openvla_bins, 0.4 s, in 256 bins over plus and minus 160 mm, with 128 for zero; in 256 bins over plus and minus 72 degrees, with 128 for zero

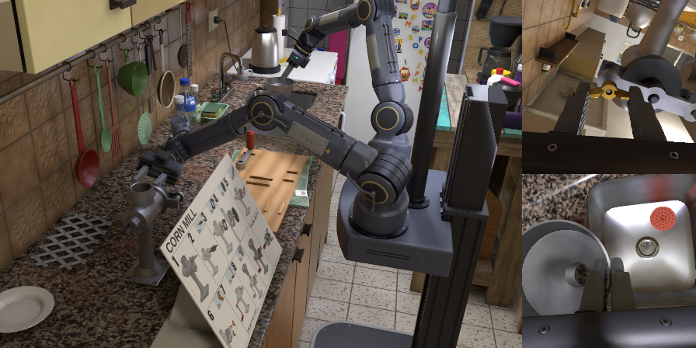R 83 -358 2094, -53 73 44, 23 -37 90, 4. L -292 24 1408, -26 42 -87, 92 37 -9, 37. Base. Camera 853, 3 -89 -46

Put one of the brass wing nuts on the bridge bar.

128 128 128 128 128 128 0 127 130 124 128 128 128 56 128 128 128
